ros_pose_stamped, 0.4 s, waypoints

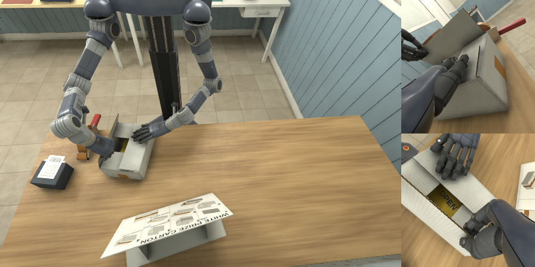R 573 -180 973, -3 -39 -92, -8 92 -39, 0, tips 15 38 124, 21 51 124, 5 49 124, -12 47 122, -27 49 109. L 426 -5 862, 10 -34 -94, -27 90 -35, 30, tips 56 -104 74, 27 -144 97, 6 -153 101, -17 -145 97, -40 -122 85. Base. Camera 958 232 1745, -54 1 -84, -3 100 3
right_pose: {position: {x: 0.5730, y: -0.1796, z: 0.9728}, orientation: {x: 0.038, y: -0.979, z: 0.198, w: 0.022}}
right_gripper: {position: 0.0000}
right_thumb: {thumb_x: 0.0150, thumb_y: 0.0378, thumb_z: 0.1238}
right_index: {index_x: 0.0207, index_y: 0.0506, index_z: 0.1245}
right_middle: {middle_x: 0.0050, middle_y: 0.0492, middle_z: 0.1238}
right_ring: {ring_x: -0.0125, ring_y: 0.0472, ring_z: 0.1217}
right_little: {little_x: -0.0273, little_y: 0.0492, little_z: 0.1094}
left_pose: {position: {x: 0.4257, y: -0.0054, z: 0.8622}, orientation: {x: -0.142, y: 0.974, z: -0.177, w: 0.027}}
left_gripper: {position: 0.0300}
left_thumb: {thumb_x: 0.0556, thumb_y: -0.1035, thumb_z: 0.0743}
left_index: {index_x: 0.0268, index_y: -0.1436, index_z: 0.0966}
left_middle: {middle_x: 0.0062, middle_y: -0.1534, middle_z: 0.1013}
left_ring: {ring_x: -0.0174, ring_y: -0.1454, ring_z: 0.0971}
left_little: {little_x: -0.0403, little_y: -0.1225, little_z: 0.0853}
base: {forward: 0.0000, left: 0.0000, turn_left: 0.000}

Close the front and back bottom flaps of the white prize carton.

right_pose: {position: {x: 0.5733, y: -0.1644, z: 0.9581}, orientation: {x: 0.038, y: -0.966, z: 0.255, w: 0.034}}
right_thumb: {thumb_x: 0.0140, thumb_y: 0.0687, thumb_z: 0.1087}
right_index: {index_x: 0.0192, index_y: 0.0308, index_z: 0.1141}
right_middle: {middle_x: 0.0044, middle_y: 0.0443, middle_z: 0.1214}
right_ring: {ring_x: -0.0125, ring_y: 0.0462, ring_z: 0.1217}
right_little: {little_x: -0.0274, little_y: 0.0491, little_z: 0.1095}
left_pose: {position: {x: 0.4263, y: -0.0025, z: 0.8607}, orientation: {x: -0.144, y: 0.974, z: -0.171, w: 0.025}}
left_gripper: {position: 0.0268}
left_thumb: {thumb_x: 0.0559, thumb_y: -0.1035, thumb_z: 0.0744}
left_index: {index_x: 0.0268, index_y: -0.1436, index_z: 0.0963}
left_middle: {middle_x: 0.0039, middle_y: -0.1479, middle_z: 0.1078}
left_ring: {ring_x: -0.0181, ring_y: -0.1450, ring_z: 0.0977}
left_little: {little_x: -0.0399, little_y: -0.1222, little_z: 0.0856}
